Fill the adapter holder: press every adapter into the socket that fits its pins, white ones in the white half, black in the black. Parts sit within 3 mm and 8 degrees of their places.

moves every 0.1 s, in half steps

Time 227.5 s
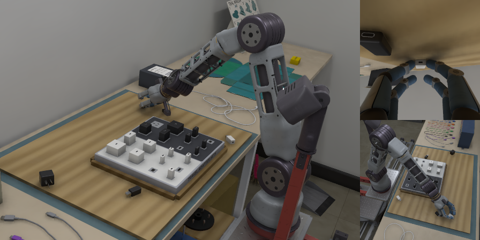C526 R492682661454561564419499442022t518483647i518520647m482516646r482484646e572579574

Rt501499500
Ri500493499
Rt501501500i500493499
hold
R500502500
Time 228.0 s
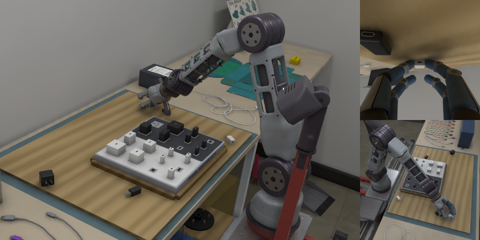C526 R492681662454561564419500442020t519482647i518518647m482517647r482483646e572579574

R502490500500502498500i500494498
R501478498t500502499
R501464494498506499500
R501458489498508499500
R503454487498508499500t500504499
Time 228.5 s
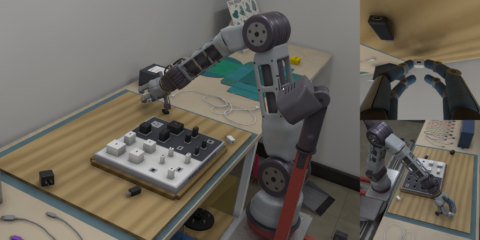C526 R493674660458563566416500446020t519481647i518516647m482517647r482483646e575577570

R504456483495512497500i500496498
R504460474493520496500t500505499
R506466466490524494500
R507470463488524495500t499505498
R510468458486528495500
